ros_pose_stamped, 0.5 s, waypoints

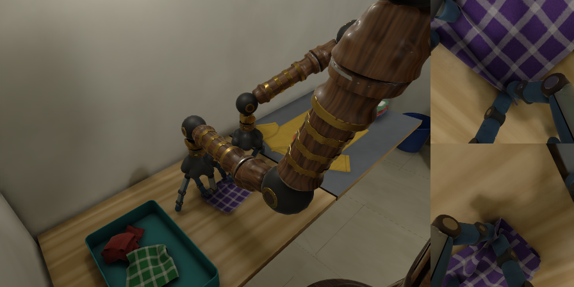R 632 -22 24, 0 0 -100, -98 -19 0, 0, tips 0 -26 176, 116 0 177, 0 -7 175, -116 0 177. L 636 214 24, 0 0 -100, -100 -10 0, 0, tips 0 23 176, 116 0 177, 0 6 174, -121 0 176. Base. Camera -43 625 778, 67 -48 -57, -63 -78 -8
right_pose: {position: {x: 0.6318, y: -0.0220, z: 0.0237}, orientation: {x: -0.772, y: 0.635, z: -0.001, w: 0.001}}
right_gripper: {position: 0.0000}
right_thumb: {thumb_x: 0.0000, thumb_y: -0.0259, thumb_z: 0.1763}
right_index: {index_x: 0.1161, index_y: 0.0000, index_z: 0.1769}
right_middle: {middle_x: 0.0001, middle_y: -0.0074, middle_z: 0.1751}
right_ring: {ring_x: -0.1156, ring_y: 0.0000, ring_z: 0.1772}
left_pose: {position: {x: 0.6358, y: 0.2136, z: 0.0241}, orientation: {x: -0.741, y: 0.671, z: -0.002, w: 0.001}}
left_gripper: {position: 0.0000}
left_thumb: {thumb_x: 0.0000, thumb_y: 0.0227, thumb_z: 0.1761}
left_index: {index_x: 0.1157, index_y: 0.0000, index_z: 0.1768}
left_middle: {middle_x: -0.0002, middle_y: 0.0055, middle_z: 0.1745}
left_ring: {ring_x: -0.1206, ring_y: 0.0000, ring_z: 0.1755}
base: {forward: 0.0000, left: 0.0000, turn_left: 0.000}

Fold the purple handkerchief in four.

right_pose: {position: {x: 0.6588, y: -0.0227, z: 0.0394}, orientation: {x: -0.772, y: 0.635, z: -0.001, w: 0.000}}
right_thumb: {thumb_x: 0.0000, thumb_y: -0.0012, thumb_z: 0.1609}
right_index: {index_x: 0.1160, index_y: 0.0000, index_z: 0.1770}
right_middle: {middle_x: 0.0002, middle_y: -0.0419, middle_z: 0.1438}
right_ring: {ring_x: -0.1155, ring_y: 0.0000, ring_z: 0.1772}
left_pose: {position: {x: 0.6692, y: 0.2137, z: 0.0372}, orientation: {x: -0.741, y: 0.671, z: -0.002, w: 0.001}}
left_thumb: {thumb_x: 0.0000, thumb_y: -0.0021, thumb_z: 0.1600}
left_index: {index_x: 0.1164, index_y: 0.0000, index_z: 0.1768}
left_middle: {middle_x: 0.0000, middle_y: 0.0384, middle_z: 0.1442}
left_ring: {ring_x: -0.1204, ring_y: 0.0000, ring_z: 0.1757}
base: {forward: 0.0001, left: -0.0002, turn_left: 0.000}
